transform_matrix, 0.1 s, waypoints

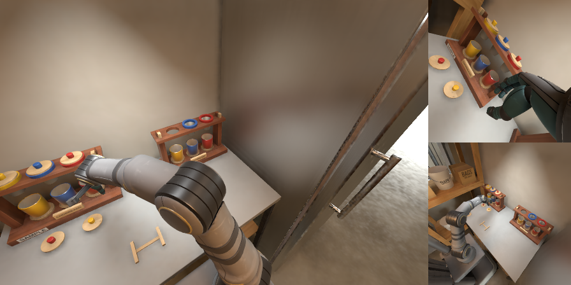R 531 261 220, 11 0 -99, 94 33 11, 29, tips 13 18 104, 20 60 105, 5 60 105. Base. Camera 12 113 710, 66 -43 -62, -54 -84 0
matrix: -0.331 0.937 0.113 0.531 0.943 0.332 0.004 0.261 -0.034 0.108 -0.994 0.220; gripper: 0.029; thumb: 0.013 0.018 0.104; index: 0.020 0.060 0.105; middle: 0.005 0.060 0.105
base: 0.000 0.000 0.000

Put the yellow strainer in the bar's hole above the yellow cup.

matrix: -0.489 0.870 0.072 0.488 0.872 0.490 -0.006 0.345 -0.040 0.060 -0.997 0.197; gripper: 0.030; thumb: 0.012 0.018 0.104; middle: 0.006 0.061 0.105
